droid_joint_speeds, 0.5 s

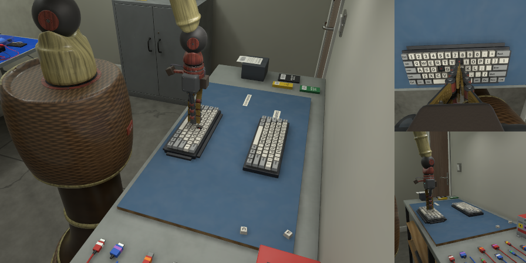R joints -5 9 45 111 1 15 17, 421 37 73, 0 0 -100, -22 -98 0, 0. Torso joints 328. Base. Camera 531 -876 657, -9 82 -57, 99 11 0

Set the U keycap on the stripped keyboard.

[0.56, 0.19, -0.10, -0.27, 0.02, 0.18, -0.69, 0.79, 0.000, 0.000, 0.000, 0.000]
